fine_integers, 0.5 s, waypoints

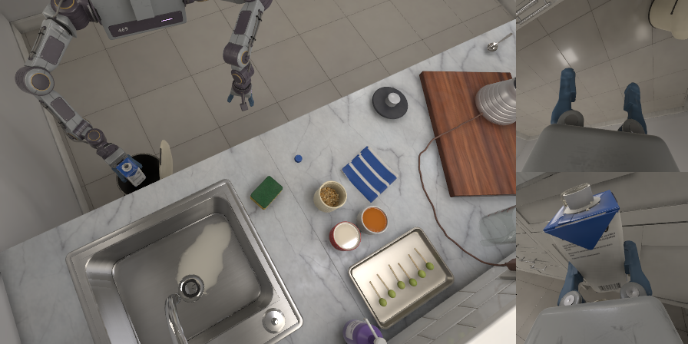R 541 -228 784, 88 45 -14, 46 -89 1, 57. L 419 244 842, 0 0 -100, -50 -86 0, 72. Base. Camera 1021 -23 1902, -27 20 -94, 36 93 9
54054,-22841,78374,-21089,-5187,-18292,5720,41865,24439,84226,-30304,8175,24,7200,0,0,0

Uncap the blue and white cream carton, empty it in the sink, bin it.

44587,-25089,60873,-26369,-2383,-15287,4881,41857,24457,84208,-30304,8179,46,7200,11,1,0
